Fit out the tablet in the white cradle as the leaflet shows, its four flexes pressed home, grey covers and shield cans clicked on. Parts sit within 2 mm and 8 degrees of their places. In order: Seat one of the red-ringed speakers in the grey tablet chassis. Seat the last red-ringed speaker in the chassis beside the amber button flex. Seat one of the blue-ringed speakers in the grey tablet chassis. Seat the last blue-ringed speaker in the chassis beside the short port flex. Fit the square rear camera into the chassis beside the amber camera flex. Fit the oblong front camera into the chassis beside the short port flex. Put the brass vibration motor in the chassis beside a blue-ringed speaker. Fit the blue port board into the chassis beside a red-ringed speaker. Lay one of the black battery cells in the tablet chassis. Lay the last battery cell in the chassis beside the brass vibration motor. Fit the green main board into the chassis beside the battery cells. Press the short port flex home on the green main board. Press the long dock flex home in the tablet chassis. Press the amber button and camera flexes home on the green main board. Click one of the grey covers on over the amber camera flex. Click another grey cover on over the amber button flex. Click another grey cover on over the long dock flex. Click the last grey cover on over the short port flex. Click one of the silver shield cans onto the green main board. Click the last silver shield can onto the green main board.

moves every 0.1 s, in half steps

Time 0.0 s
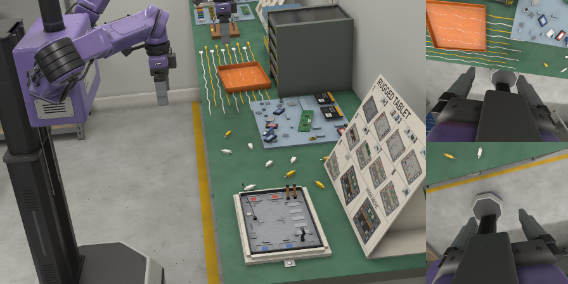C528 R452669640500600501504501400094e405613570 L497665747500600500504500400094e417593767

hold
R500496500 L500496500
R500484500e500484500 L500484500e500484500
R500466500e500466500 L500466500e500466500
R500448500e500450500 L500448500e500450500
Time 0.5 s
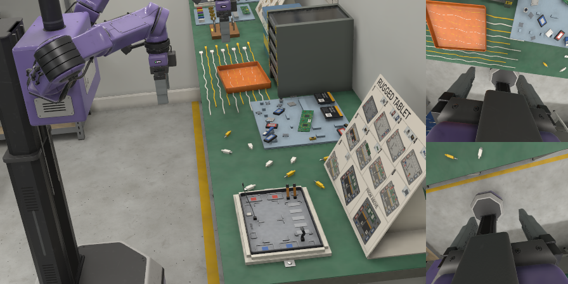C528 R452667640500600500504501400094e405610570 L497663747500600500504500400094e417591767

R498436499e497440501 L497436501e498442499
R498434499e497440501 L497434501e498442499
R500438500e499442502 L500438500e498444499
R500442500e500444500 L500442500e500446500
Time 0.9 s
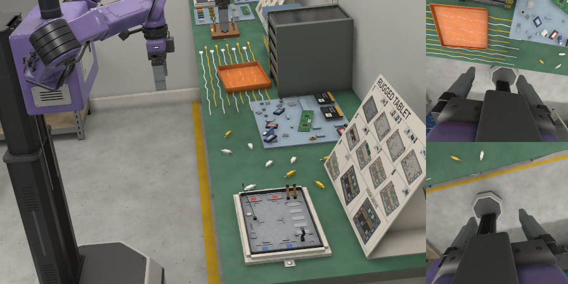C528 R452657640500600500504500400094e405601570 L497652747500600500504500400094e417581767

R500444500e500444500 L501444498e500446500
R500446500e500446500 L500446500e500446500
R500448500e502446501 L500448500e500446500
R499452502e503448499 L500450500e502446501
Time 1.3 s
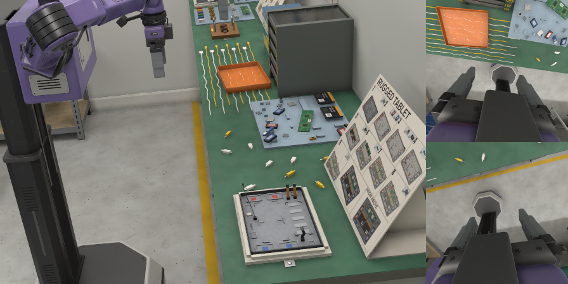C528 R452648640500600500504500400094e405592570 L497643747500600500504500400094e417572767

R500460500e503450497 L500460500e504448502
R500474500 L500474500
hold
hold
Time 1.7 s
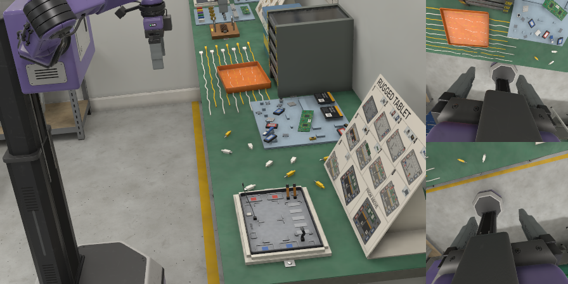C528 R452643640500600501504501400094e405586570 L497638747500600500504500400094e417566767

hold
hold
B500500496
B500500489
B500500479
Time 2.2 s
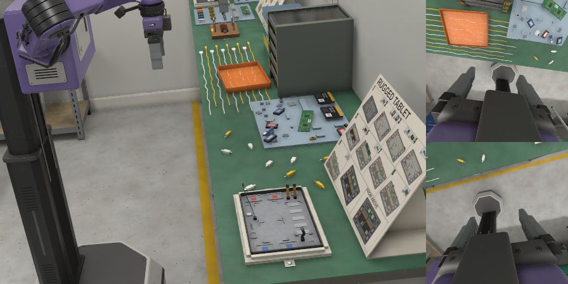C528 R452643639500600500503500400094e404586569 L497638746500600500503500400094e418566767

B500500469
L500500496 B500500460
B500500452
R499500497 B500500444
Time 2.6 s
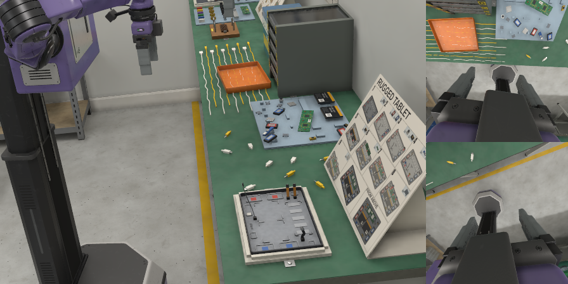C528 R445643628500600500491500400094e390586565 L503638729500600500491500400094e427566759

L501498498 B500500437
B500500432
R496498498 L499498497 B500500427
B500500423
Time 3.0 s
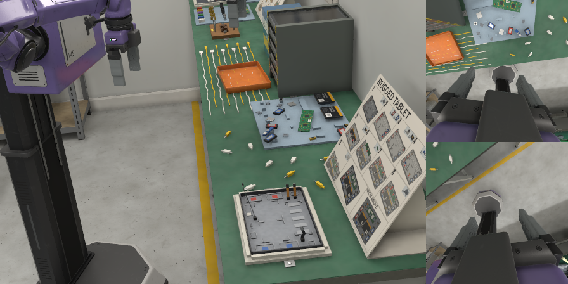C528 R431643612500600501471500404094e364586561 L509638699500600500471500404094e440566744

B500500420
B500500419
B500500418
R500500500 L500500500 B500500419
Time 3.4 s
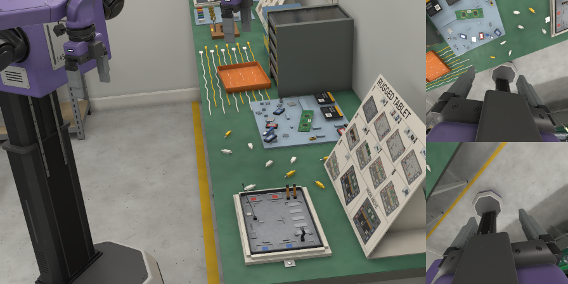C528 R413642598500600501452501412094e333586563 L507638667500600500452500412094e451566722

B500500421
B500500424
B500500428
B500500433
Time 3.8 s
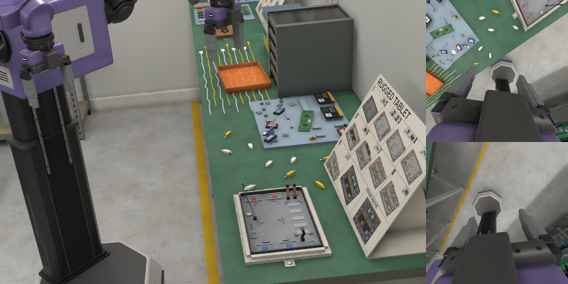C528 R388643587500600501431501428094e305586572 L497638628500600500431500428094e456566700

B500500440
B500500447
L501500503 B500500455
B500500463
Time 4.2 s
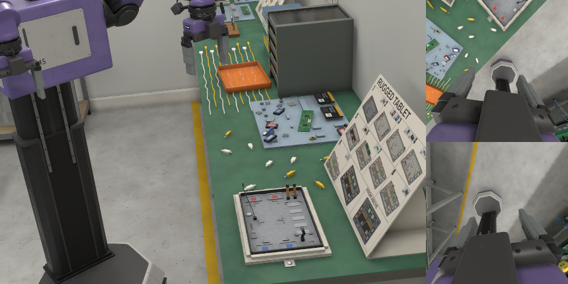C528 R372643583500600501421501439094e287586582 L486638608500600500421500439094e456566684

R504500502 L503500503 B500500472
B500500481
B500500491
L503500503 B503500498
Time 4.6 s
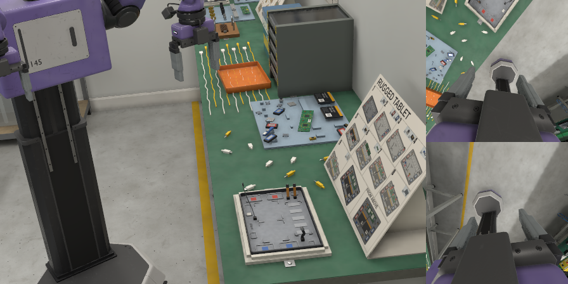C528 R364643583500600500416501445094e281586587 L480638599500600500416500445094e456566678

B511500501
R503500499 B521500501
B530500501
B539500501
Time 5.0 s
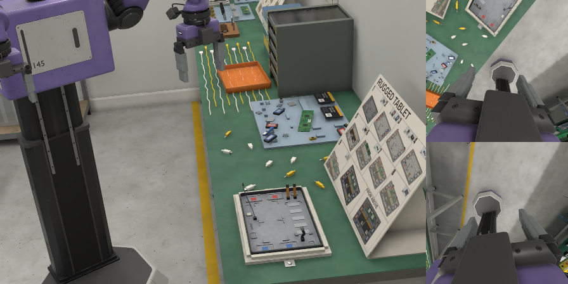C528 R369642577501600500416500445094e285585580 L484638594500600500416500445094e460566671

B547500501
B554500500
B560500500
B565500501
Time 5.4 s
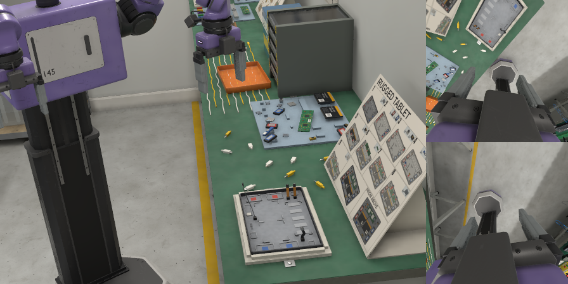C528 R382642557500600500416500445094e298585561 L497638574500600500417500445094e473566653

B568500501
B569500501
B569500501
B568500501
